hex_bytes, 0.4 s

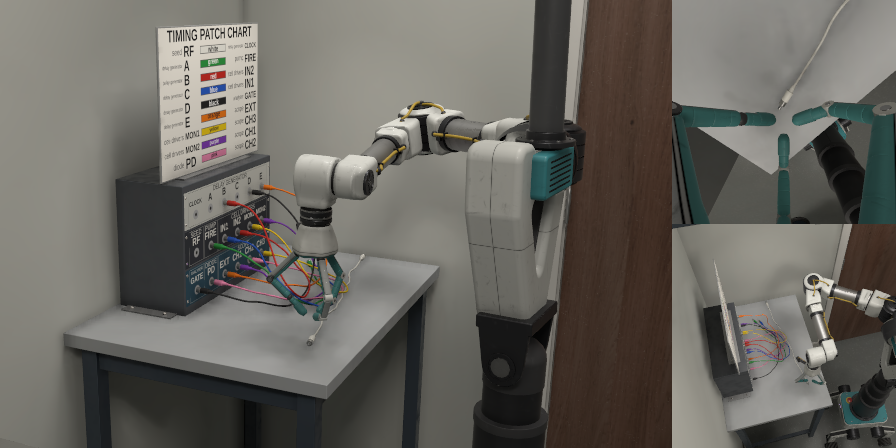R -29 613 1532, -1 100 0, 99 1 -17, 24, tips 0 -18 167, 16 9 167, -16 9 168. Base. Camera 656, 1 26 97, 100 -2 0

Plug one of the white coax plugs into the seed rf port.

92B7FDA0F7EC815814DCE800800800800800800800800800800800800
